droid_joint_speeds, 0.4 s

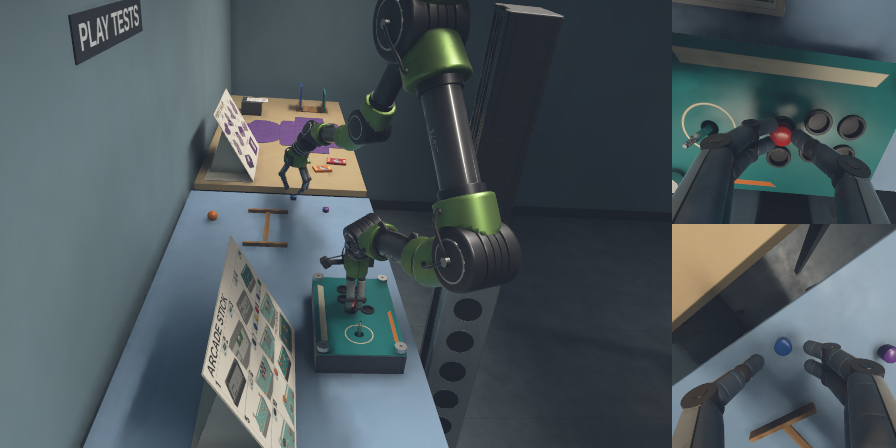R joints 51 20 56 32 -46 128, 454 -616 49, 0 0 -100, -96 26 0, 43, tips 0 -30 146, 12 29 147, -12 29 147. L joints -55 -44 118 21 -37 148, 147 81 85, 0 0 -100, 26 -97 0, 14, tips 0 15 145, 12 -15 146, -12 -16 146. Torso joints 844. Base. Camera 81 1106 820, 10 -88 -46, -98 -16 8

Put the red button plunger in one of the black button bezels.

[0.00, 0.00, 0.00, 0.00, 0.00, 0.00, 0.66, 0.000, 0.000, 0.000, 0.000, 0.000, 0.000, 0.000, 0.000, 0.000, 0.02, 0.01, -0.03, 0.02, 0.01, -0.03, 1.00, 0.000, 0.000, 0.000, 0.000, 0.000, 0.000, 0.000, 0.000, 0.000, 0.000, 0.000, 0.000, 0.000]
